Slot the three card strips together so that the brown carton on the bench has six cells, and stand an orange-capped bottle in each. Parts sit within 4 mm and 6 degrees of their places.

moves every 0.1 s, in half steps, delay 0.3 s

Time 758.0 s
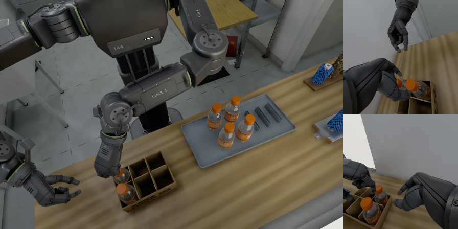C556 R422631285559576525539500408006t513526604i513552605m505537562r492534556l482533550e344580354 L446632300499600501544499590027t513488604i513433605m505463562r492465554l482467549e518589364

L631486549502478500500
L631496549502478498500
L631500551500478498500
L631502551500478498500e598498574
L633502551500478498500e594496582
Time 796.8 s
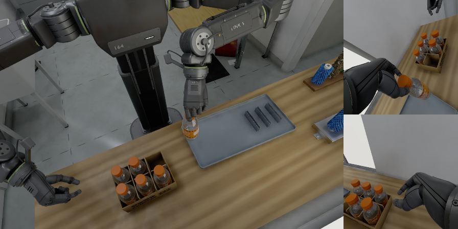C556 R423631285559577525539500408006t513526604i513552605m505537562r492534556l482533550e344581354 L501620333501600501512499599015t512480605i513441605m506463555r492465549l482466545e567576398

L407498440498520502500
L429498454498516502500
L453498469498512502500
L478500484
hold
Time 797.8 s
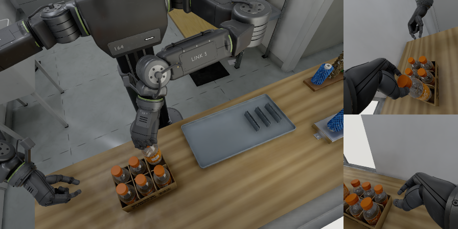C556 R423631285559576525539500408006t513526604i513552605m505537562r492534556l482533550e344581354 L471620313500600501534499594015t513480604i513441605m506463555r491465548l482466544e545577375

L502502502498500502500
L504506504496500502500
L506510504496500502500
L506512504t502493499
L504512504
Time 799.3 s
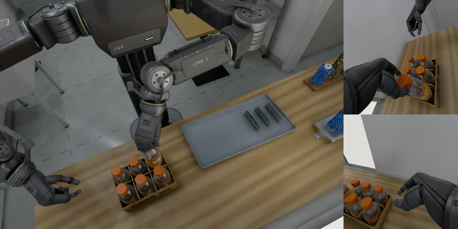C556 R422631285559576525539500408006t513526604i513552605m505537562r492534556l482533550e344581354 L472625313499600498534503594015t514480604i513441605m506463555r491465548l482466544e546581375

hold
hold
L502500502
L500510502
L500524502502500502500
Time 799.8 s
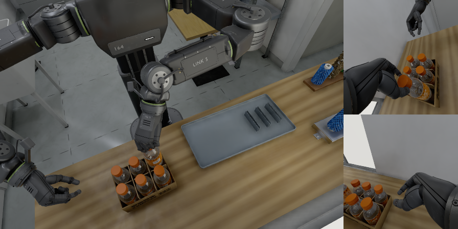C556 R422631285559576525539500408006t513526604i513552605m505537562r492534556l482533550e344581354 L472626313499600498534503594015t513480604i513441605m506463555r491465548l482466544e546581375

L500544502
L502562502
L500572502e494534498
L502572504
L500556504
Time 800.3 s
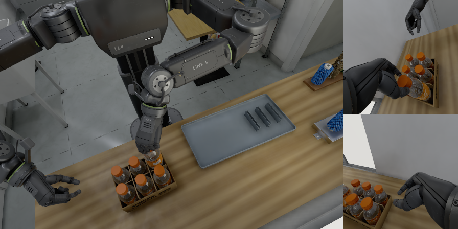C556 R422631285559576525539500408006t513526604i513552605m505537562r492534556l482533550e344581354 L472629313498600498534502594015t513480604i513441605m506463555r491465548l482466544e546583375

L502538504
L500522504
L502512502
hold
hold
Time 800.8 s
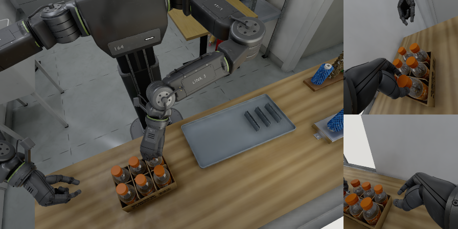C556 R423631285559576525539500408006t513526604i513552605m505537562r492534556l482533550e344581354 L472642313498600499534502594015t513480604i513441605m506463555r491465548l482466544e545590375

hold
Lt501495499i500505499
L502502504t500498500i500502500
Lt500501500i500499500
Lt500501500i500499500
L500502502t500502500i500498500
Lt500503500i500497500
Lt500506500i500494500m500500501r500500501l500500501
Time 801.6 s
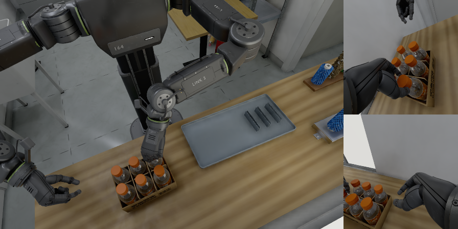C556 R422631285559576525539500408006t513526604i513552605m505537562r492534556l482533550e344581354 L472644313498600499534502594016t513481604i513441606m506463555r491465548l482466544e545591376

Lt500505500m500501504r500500503l500501503
Lt500503500m500500505
Rt500497500i500503500 L502496504m500500505r500500503l500500503
Rt500492500i500509500 L502486504l500500502
Rt500486500i500514500 L502472504m500500502r500500502
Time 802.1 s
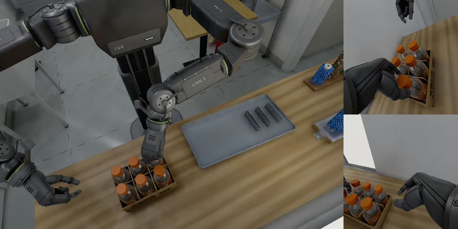C556 R422631285559576525539500408006t513526604i513552605m505537562r492534556l482533550e344581354 L472645313498600499534502594024t513486604i513435606m506463556r491465550l482466545e545591375

Rt500483500i500517500 L504446506l500500501
Rt500482500i500518500 L510426512t500503500i500498500l501500501
Rt500481500i500518500 L531418531t500508500i500492500r500500501
Rt501484500i500517499 L551428557t500513500i500487500e557454541
Rt500487499i500511498e502496496 L568444571t500516500i500483499l500500501
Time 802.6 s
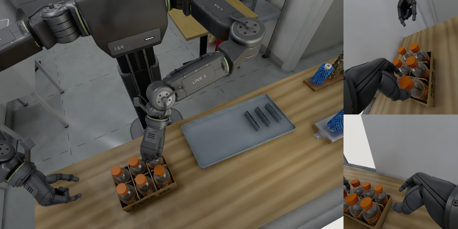C556 R423631285559576525539500408021t513517604i513563606m505537562r492534556l482533550e344581354 L472642313498600499534502594026t513487604i513434605m506463562r491465553l481467548e545589376

L568456573t500516499i500484498r500501501
L555470559i500490498
L537482541
L518490522r500501501
L508496510
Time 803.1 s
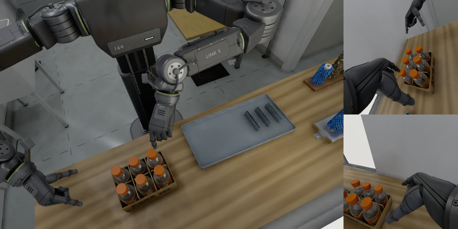C556 R423631285559576525539500408058t513491604i513587604m505537562r492534556l482533550e344581354 L482627323498600498534503594053t512505605i513415605m506463562r491465554l482467550e557580384

Lt500501500
hold
hold
hold
hold
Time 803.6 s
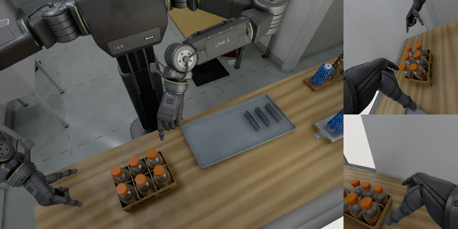C556 R422631285559576525539500408060t513490603i513588604m505537562r492534556l482533550e344581354 L486624328498600498534502594061t512511603i513411604m506463562r491466556l482467550e561579389

hold
R502496504
hold
hold
hold
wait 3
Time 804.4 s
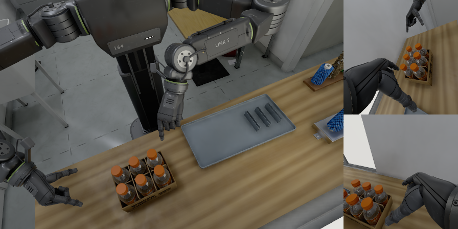C556 R423631285559576525539500408060t513490603i513588604m505537562r492534556l482533550e344581354 L486624328498600499534502594061t512511603i513411604m506463562r491466556l482467550e561579389

hold
hold
hold
hold
hold
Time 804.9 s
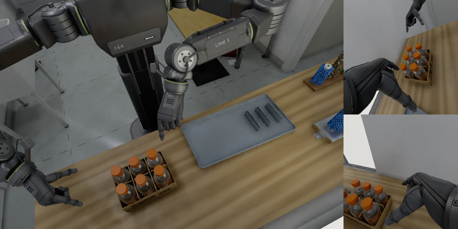C556 R423631285559576525539500408060t513490603i513588604m505537562r492534556l482533550e344581354 L486624328498600499534502594061t512511603i513411604m506463562r491466556l482467550e561579389

hold
hold
hold
hold
hold
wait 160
done
